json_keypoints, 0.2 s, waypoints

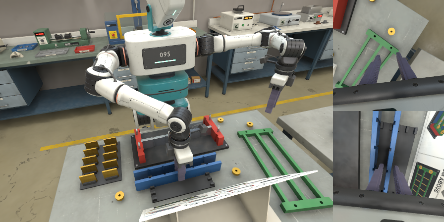R 546 -53 866, 0 0 -100, 100 1 0, 30. L 408 410 982, -1 0 -100, -59 81 0, 46. Base. Camera 951 -176 1464, -79 17 -59, 24 97 -4
{"right": {"points": [546.7, -52.4, 985.8, 521.4, -52.8, 865.9, 571.2, -52.6, 865.7]}, "left": {"points": [408.9, 409.6, 1101.8, 388.9, 436.1, 981.9, 427.7, 383.0, 981.7]}, "base": [0.0, 0.0, 0.000]}

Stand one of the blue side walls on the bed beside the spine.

{"right": {"points": [547.3, -52.1, 977.8, 522.3, -52.4, 857.8, 572.1, -52.2, 857.8]}, "left": {"points": [408.9, 409.7, 1101.5, 388.9, 436.2, 981.6, 427.7, 383.1, 981.4]}}
